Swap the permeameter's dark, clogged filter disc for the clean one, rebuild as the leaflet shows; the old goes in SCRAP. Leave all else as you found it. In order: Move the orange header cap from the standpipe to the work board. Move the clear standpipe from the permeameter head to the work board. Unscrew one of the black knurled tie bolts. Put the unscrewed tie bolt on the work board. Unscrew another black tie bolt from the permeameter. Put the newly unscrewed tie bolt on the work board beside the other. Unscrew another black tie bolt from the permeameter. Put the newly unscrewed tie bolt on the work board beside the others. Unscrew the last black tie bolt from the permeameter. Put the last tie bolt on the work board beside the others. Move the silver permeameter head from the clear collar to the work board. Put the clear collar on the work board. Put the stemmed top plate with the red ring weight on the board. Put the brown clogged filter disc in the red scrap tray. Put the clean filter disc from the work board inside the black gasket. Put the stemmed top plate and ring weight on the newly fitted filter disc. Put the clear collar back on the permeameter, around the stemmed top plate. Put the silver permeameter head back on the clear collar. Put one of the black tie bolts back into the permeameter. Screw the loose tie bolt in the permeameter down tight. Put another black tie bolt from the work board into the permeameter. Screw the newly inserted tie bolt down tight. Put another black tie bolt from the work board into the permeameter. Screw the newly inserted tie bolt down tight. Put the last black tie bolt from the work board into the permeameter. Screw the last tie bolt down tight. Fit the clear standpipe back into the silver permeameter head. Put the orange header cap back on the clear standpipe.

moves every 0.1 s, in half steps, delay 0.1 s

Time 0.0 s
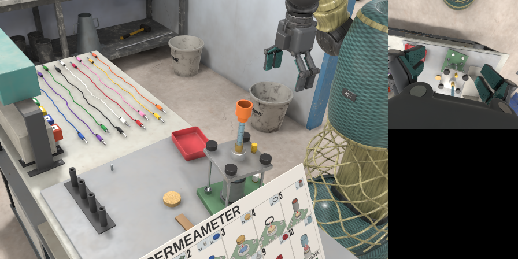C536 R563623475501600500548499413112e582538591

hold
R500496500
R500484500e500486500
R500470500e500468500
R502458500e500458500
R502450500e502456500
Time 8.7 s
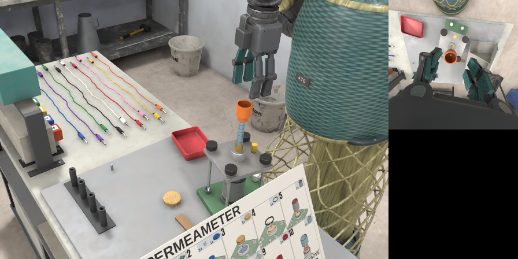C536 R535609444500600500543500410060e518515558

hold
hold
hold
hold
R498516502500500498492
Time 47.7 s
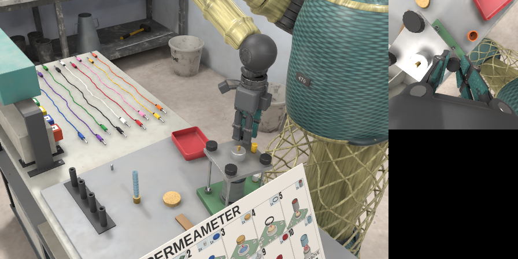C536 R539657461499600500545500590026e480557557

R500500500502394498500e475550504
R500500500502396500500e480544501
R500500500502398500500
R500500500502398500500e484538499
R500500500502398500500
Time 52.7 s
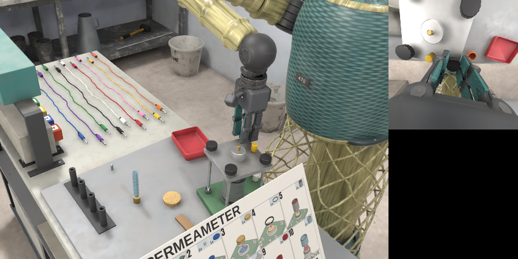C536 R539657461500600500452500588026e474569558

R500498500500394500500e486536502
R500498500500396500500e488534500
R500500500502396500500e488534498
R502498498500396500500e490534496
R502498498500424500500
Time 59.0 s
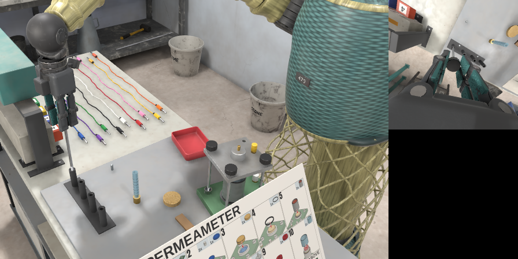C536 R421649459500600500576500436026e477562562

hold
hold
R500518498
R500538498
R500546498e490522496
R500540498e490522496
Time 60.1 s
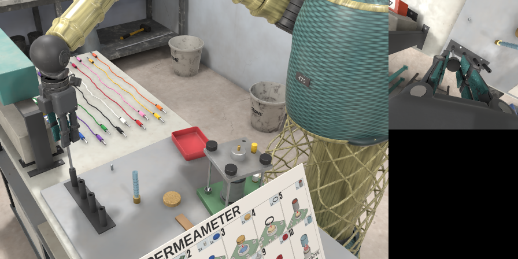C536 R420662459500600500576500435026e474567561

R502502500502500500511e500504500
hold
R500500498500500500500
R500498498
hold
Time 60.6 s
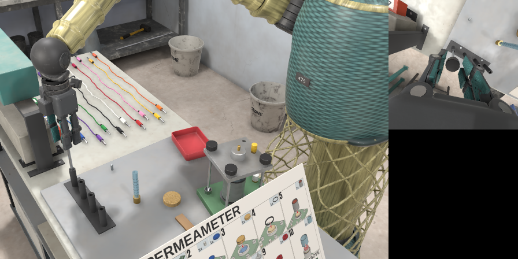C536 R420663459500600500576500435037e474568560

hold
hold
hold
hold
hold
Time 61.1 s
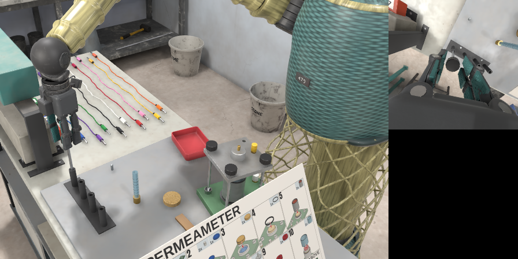C536 R421663459500600500576500435037e474568560

R500476500
R502448498500504500508
R517422495500518502500
R534412492500534502500e526444504
R558418484500544500500e530440501
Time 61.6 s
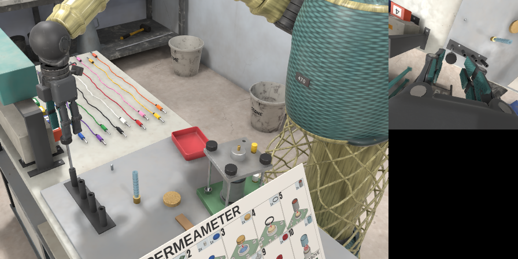C536 R423650458499600500570500428045e477562561

R579436477500546498500e537438496
R592452473500546498500e542438491
R598462472500546500500e543440487
R600472471500544500500e545442484
R602478471500544500500e546446480
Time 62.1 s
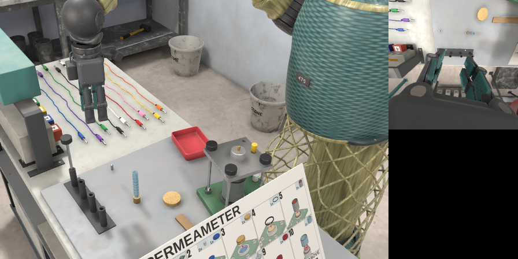C536 R446635451499600500533500406045e487545560

R603484469500546498500
R602486471500546498500
R605490469500546500500
R605492469500546500500e558454468
R605496469498544498500e556460467
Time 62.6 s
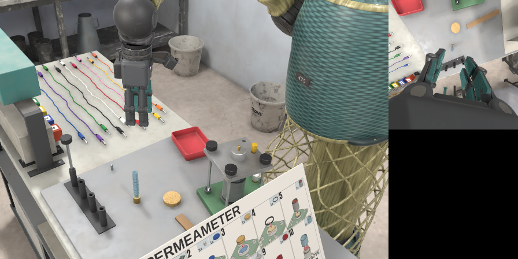C536 R474631443499600501490500401045e503530552

R602500471498544498500e563460464
R604502471500546500500e568462459
R607506470500546500500
R605512469498544500500
R600522471498544498500
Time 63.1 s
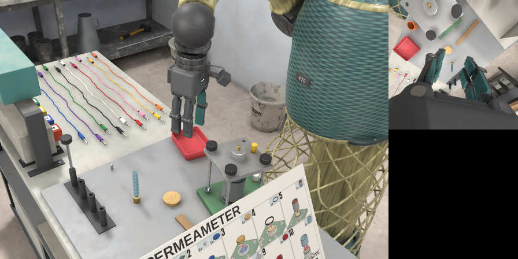C536 R503632435499600500449500414045e521518541

R594534472500546498500e570486447
R586546474500546500500e566494445
R566558481498546500500
R542560489498544500500
R519552495500534498500
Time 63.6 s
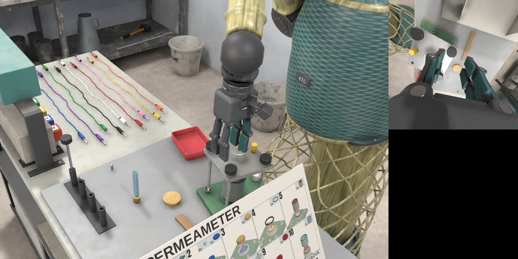C536 R526644428499600500417499444045e541515526

R504538499500522498500
R498520500498512500500
hold
R502498500
hold
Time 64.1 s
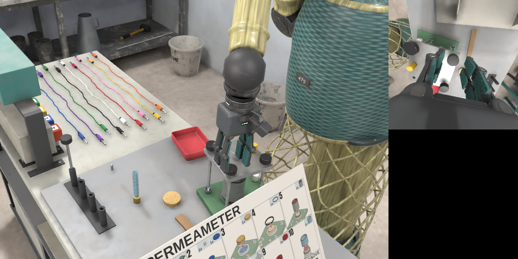C536 R527651428500600500409500458045e546516519

hold
R500518500500500500492e476512498
R500536500e459522493
R498536500e469520489
R498524498500492500484e483514493
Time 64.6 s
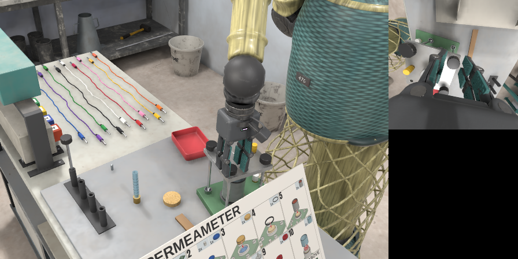C536 R527656428500600500410500457037e542519519

R502510500500450500500e460518509
R500502500500406500500e427526524
R500502500500384500500e411534531
R500502500500380500500
R500502498502380498500e408550529
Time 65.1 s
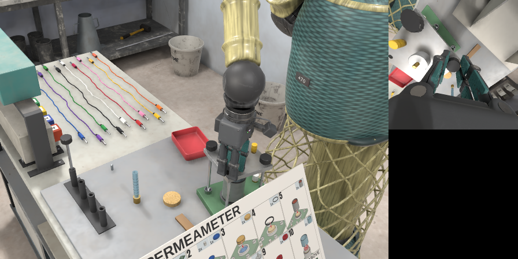C536 R527658428499600500458500409026e528524522

R500502498502380498500
R500502498502380498500e416558526
R500502498502382498500
R500502498502384498500e430562520
R500502498502386498500
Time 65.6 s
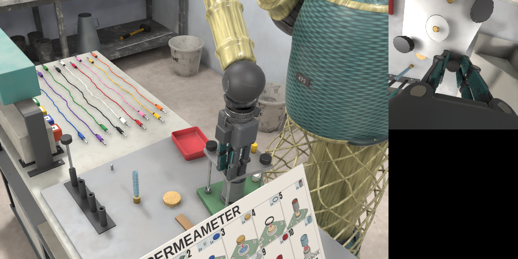C536 R527658428499600500563500423026e507538529

R500502498502386498500e445558515
R500502498500386500500e447558513
R502502498500388498500
R502500498502390498500e460554507
R502500498502392500500
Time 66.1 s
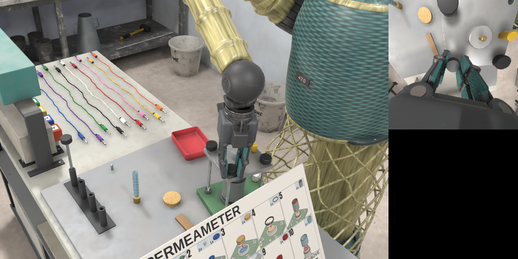C536 R527658428500600500598500518026e492552533

R502500498500392498500e466552506
R502500498500392498500e468552507
R502500498500392498500e473548505
R502500498502392498500e475546504
R502500498502392498500
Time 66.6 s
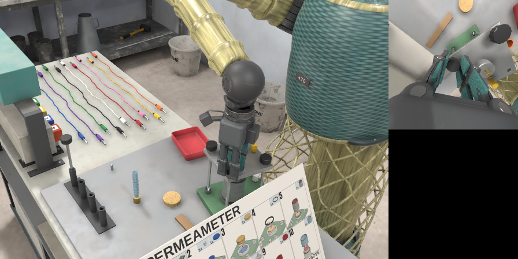C536 R527658428499600500537500593026e484565535

R502500498502394498500e482542501
R502500498502396500500
R502500498502396500500e486538500
R502500498502398500500
R502500498502398500500e488536498
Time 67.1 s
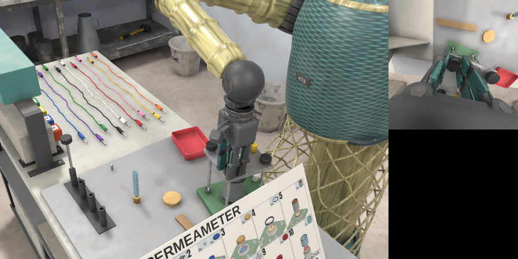C536 R527658428500600500443500582026e479576536

R502500498502396500500
R502500498502396500500e490532496
R502500498502402500500
R502500498502438500500e497518495
hold
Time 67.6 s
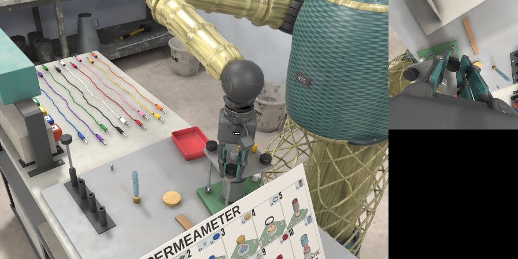C536 R527658428500600500400500505026e476584536

hold
hold
R502500500500542500510
R502500500500586500500e509476497
R502500500500600500500
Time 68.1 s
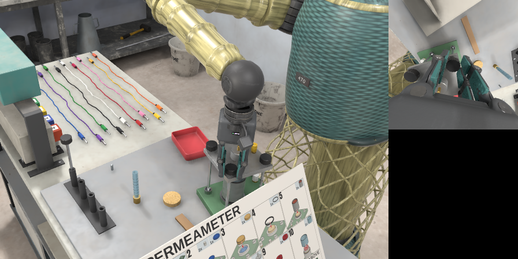C536 R527658428500600500403500524036e476583536

R500500500500602500500e510470500
R500498500500602502500e510472500
R502500500498602500500
R500500500498602500500e512466500
R500498500500602500500e515466496
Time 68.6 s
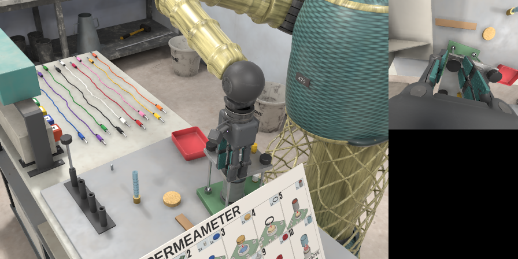C536 R527658428500600500465500594036e479575536

R500498500500602500500e517464497
R500500498498604500500e519464497
R500500500498606502500e521460498
R500500502500606500500
R502498500500606500500e525458494
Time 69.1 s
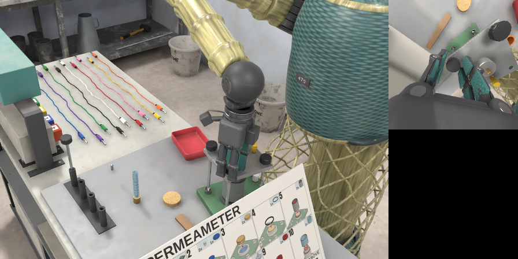C536 R527658428500600500559500581036e484565535

R502498498500606500500
R500500500498608500500e530456493
R500498500498608502500e532454493
R500498500500608500500
R500500500500610500500e542450489
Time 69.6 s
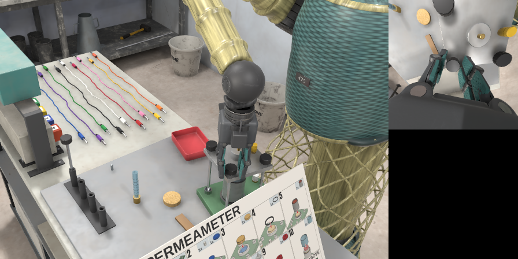C536 R527658428500600500600500492036e492553533

R500500500498612500500
R500500500498612500500e551448487
R500498500500614500500e556448483
R500500500500616500500e563448478
R500498498500618502500e571448478
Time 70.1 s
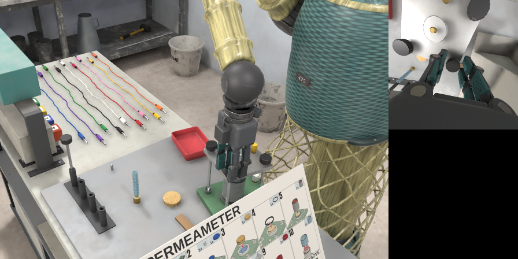C536 R527658428500600500540500408036e506538529

R502498500500618502500
R502498500498616500500e579452475
R500498500498616500500e578458473
R498500500500618500500
R500500500500602500485e576472473
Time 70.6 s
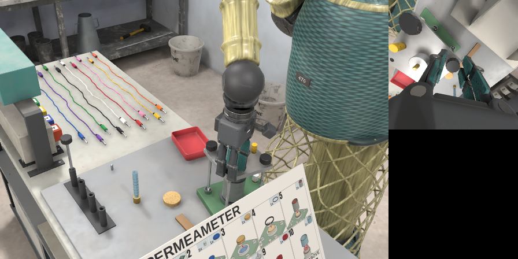C536 R527658428500600500434500425036e527525522

R502500500500516502500
R500500502500428500500e444520521
R498500502500388498500e409536533
R500500500500380500500e407544533
R500500500502380500494
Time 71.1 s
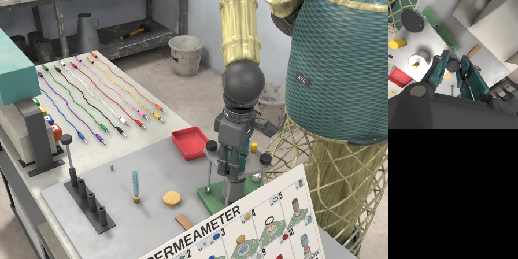C536 R527658428500600500458500409026e526525523

R500500500502380498500e416554526
R500500498502382498500e418560526
R500500498502382498500
R500500498502384498500e434558519
R500500498500386498500
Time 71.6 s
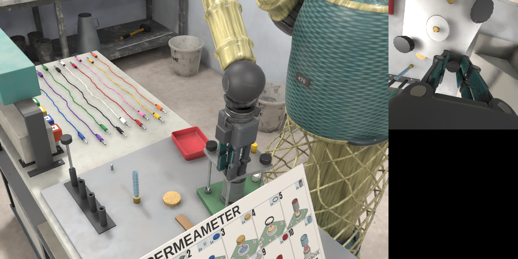C536 R527658428499600500564501423026e505539530

R500500498500386498500e447558515
R500500498500388500500e451560512
R500500498500390500500
R500500498502390500500e462552508
R502500498502392500500
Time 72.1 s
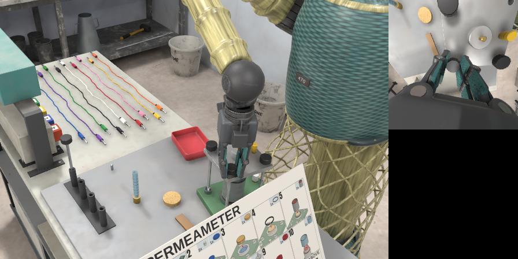C536 R527658428500600500598500518026e492553533

R502500498500392498500e468550507
R502500498500392498500e468550507
R502500498500392498500e473548503
R502500498502394498500e477546502
R502500498502396498500
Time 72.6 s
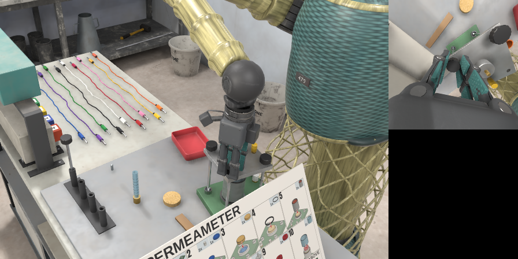C536 R527658428500600500536500593026e483566535

R502500498502396498500e482540501
R502500500502396500500e482542501
R502500500502396500500
R502500500502398500500e488534500
R502500500502398500500
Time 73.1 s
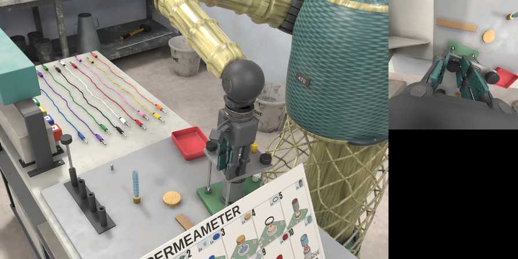C536 R527658428500600499442500582026e479576536

R502500500504398501500e490532496
R502500500504398501500
R502500500502404500500e492528497
R502500500502440500500
hold
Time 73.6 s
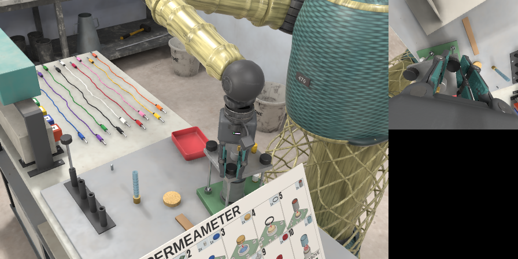C536 R527658428500600500400500505026e476585536

hold
hold
R502500500500542500510e504490499
R502500500500586500500e509478497
R502500500500602500500e511470498
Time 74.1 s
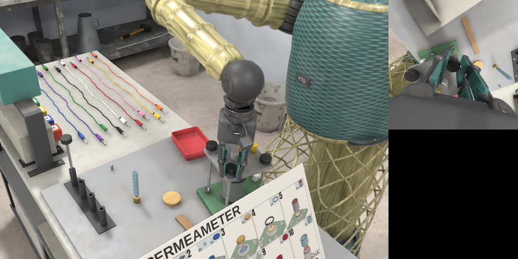C536 R527658428500600500403500523030e476585536

R500498500500602500500e510470500
R498498500498602500500e510470500
R500500500498602500500e510470500
R502500500500602500500e513468498
R502500500500602500500e515468496
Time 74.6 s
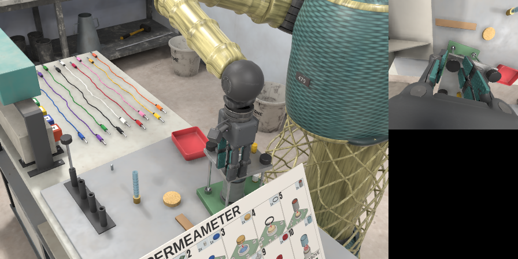C536 R527658428500600500465500594036e479576536

R500498500500602502500
R498498500498604502500e518460499
R500498500498606500500
R500500500498606500500e521462498
R500498500500606500500e521462498
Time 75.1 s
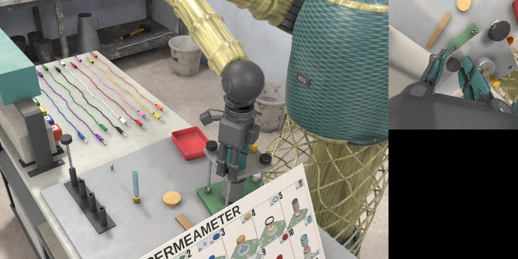C536 R527658428500600500559500581036e484566535

R502500500500606500500
R500500498498608500500e530454493
R500498500498608500500e530458493
R500498500500606500500
R500500500500606500500e541452489
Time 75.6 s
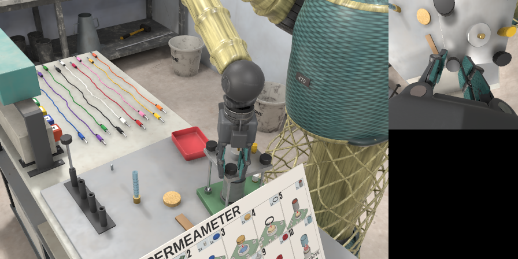C536 R527658428500600500600500492036e491554534

R502500498498608500500e542452489
R502500500498612500500e547450488
R500498500500614500500
R500498500500616500500e562446480
R500498498500616502500e564448481
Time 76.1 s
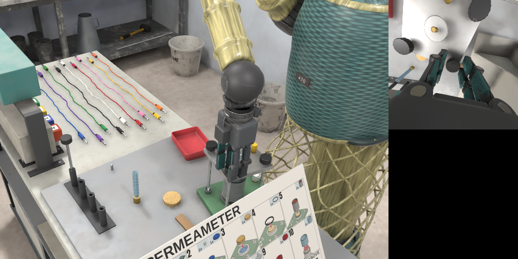C536 R527658428500600500542500409036e504540530

R500500500500616502500
R500500500498618500500e577450477
R500498500498618500500e577456477
R500498500500616500500e584460472
R500498500500606502484e580468471
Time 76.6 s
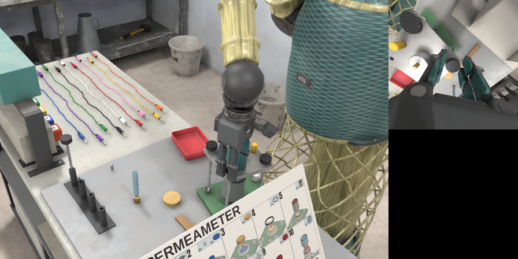C536 R527658428500600500436500423036e524526523

R502498498500528502500
R500500500500436500500
R500500500500390498500e414538530
R500500500500380498500
R500500498500378498500e407552531
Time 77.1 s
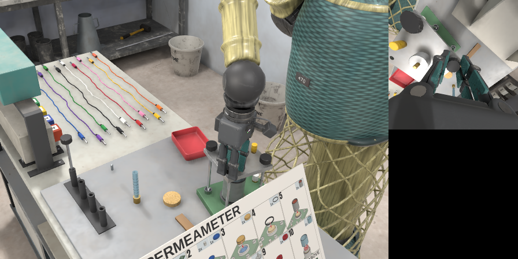C536 R527658428499600500455500411026e525526523

R500500498502378498500e412558527
R500500498502380498500e419560524
R500500498502380498500
R500500498502382498500e434560519
R500500498502386498500e438562516
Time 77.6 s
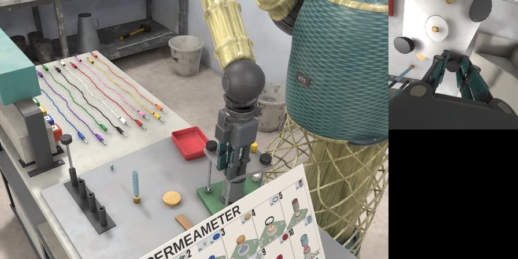C536 R527658428500600500562500421026e504539530

R500500498502388500500e447558513
R500498498500390500500
R500498498502390500500e459554511
R500498500502390500500
R500498500502392498500e466550506
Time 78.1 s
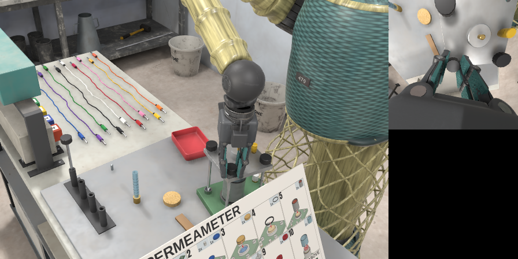C536 R527658428500600500599500514026e491554534

R500498500502392500500e469550505
R500498500500392498500
R500498500500392498500e475546504
R502498500502394500500e477546502
R502498500502396500500
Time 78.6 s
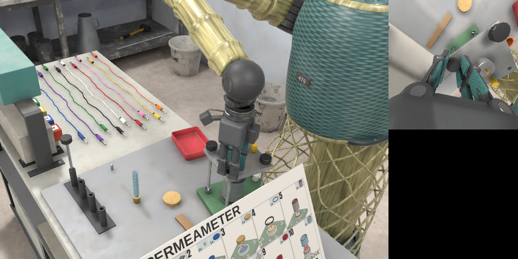C536 R527658428500600500540500592026e483567535

R502498500502396498500e484538501
R500498500502398500500e484540499
R500498500502398500500
R502498500502398500500e488534498
R502498500504398501500
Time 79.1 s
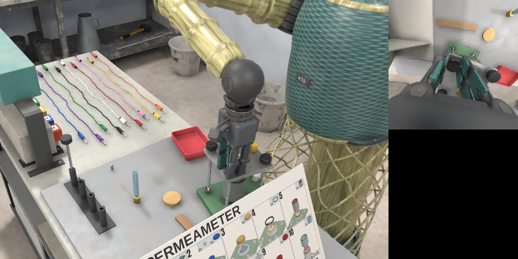C536 R527657428500600499446501584026e478577536

R502498500504398501500e493530495
R502498500502398500500
R502498500502400500500e492528499
R502498500502432502500
R502498500502474502500
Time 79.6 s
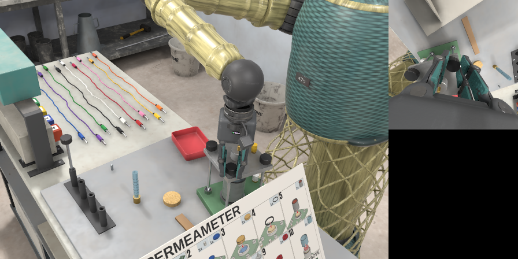C536 R527657428500600500400500507026e476585536

hold
hold
R500500500500500500500
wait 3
R500500500500542502510e504488499
R500500500500586502500
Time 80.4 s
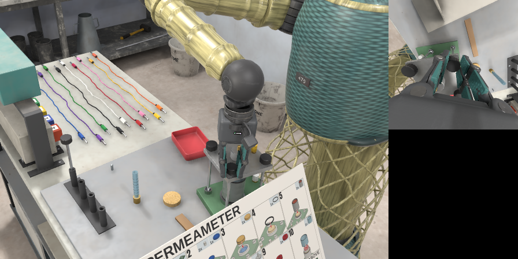C536 R527657428500600500400500506026e475586536

R502500500500602500500e511468498
R502498500498602500500e508476499
R500500500498602500500
R500500500500602500500e513468498
R502498498500602500500e513468498
